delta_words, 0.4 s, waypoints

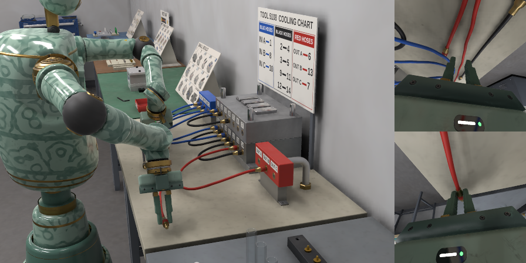R -107 618 1132, 9 91 -41, 97 1 22, 14. L -173 595 1702, -10 91 41, -97 0 -23, 23. Base. Camera 656, -1 32 95, 100 4 0

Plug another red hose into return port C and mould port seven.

R right 4 up 1 near 19 tipnear 1 close 14 L up 1 near 2 tipaway 0 B500500500
